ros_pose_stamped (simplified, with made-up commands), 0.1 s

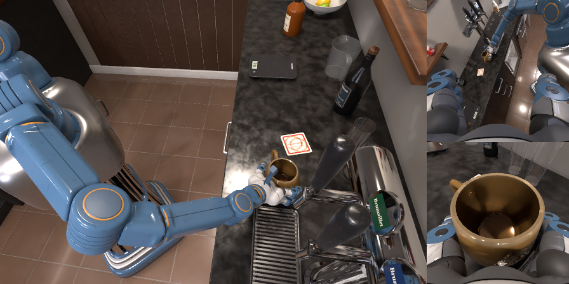R 509 -574 1012, 86 7 -50, 9 -100 0, 105, tips 0 -66 118, 15 60 118, -17 62 118. L 391 62 1504, -10 -84 -54, -85 35 -38, 115, tips 0 72 116, 15 -71 117, -15 -71 117. Camera 177 -756 1715, 30 50 -81, 80 -59 -6
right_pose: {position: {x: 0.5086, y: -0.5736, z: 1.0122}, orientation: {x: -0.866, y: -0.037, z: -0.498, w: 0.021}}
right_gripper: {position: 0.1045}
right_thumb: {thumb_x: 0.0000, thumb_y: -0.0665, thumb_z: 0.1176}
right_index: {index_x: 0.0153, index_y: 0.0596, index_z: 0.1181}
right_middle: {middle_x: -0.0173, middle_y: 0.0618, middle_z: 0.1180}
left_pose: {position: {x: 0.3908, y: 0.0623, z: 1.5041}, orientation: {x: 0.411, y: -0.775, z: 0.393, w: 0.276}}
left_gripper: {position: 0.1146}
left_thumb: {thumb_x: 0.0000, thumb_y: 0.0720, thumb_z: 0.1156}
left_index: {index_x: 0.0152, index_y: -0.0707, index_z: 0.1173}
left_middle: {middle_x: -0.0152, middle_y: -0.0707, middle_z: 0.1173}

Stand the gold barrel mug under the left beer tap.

right_pose: {position: {x: 0.4985, y: -0.5813, z: 1.0368}, orientation: {x: -0.865, y: -0.002, z: -0.502, w: 0.003}}
right_gripper: {position: 0.0895}
right_thumb: {thumb_x: 0.0000, thumb_y: -0.0467, thumb_z: 0.1225}
right_index: {index_x: 0.0133, index_y: 0.0368, index_z: 0.1189}
right_middle: {middle_x: -0.0130, middle_y: 0.0374, middle_z: 0.1189}
left_pose: {position: {x: 0.3897, y: 0.0635, z: 1.5040}, orientation: {x: 0.411, y: -0.774, z: 0.394, w: 0.276}}
